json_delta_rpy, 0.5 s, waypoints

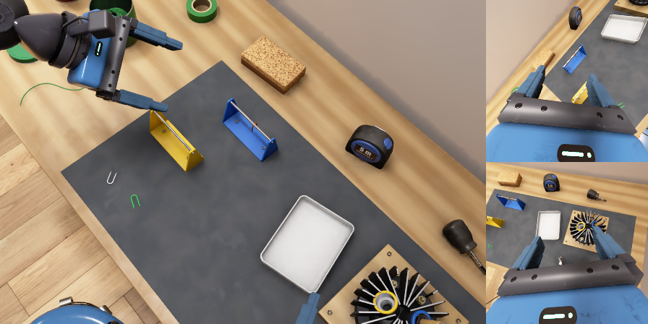R 454 -281 1021, 69 17 -70, 29 -96 5, 94. L 554 124 1003, 59 -50 -63, -81 -43 -41, 80. Camera 325 -226 1557, 33 28 -90, 67 -74 1

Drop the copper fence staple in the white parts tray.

{"right": {"position": {"x": -0.3, "y": -0.1, "z": 0.0}}, "left": {"position": {"x": 64.3, "y": -53.6, "z": -75.8}, "rotation": {"roll": 9.2, "pitch": 3.4, "yaw": -29.6}, "grip": 0.57}}
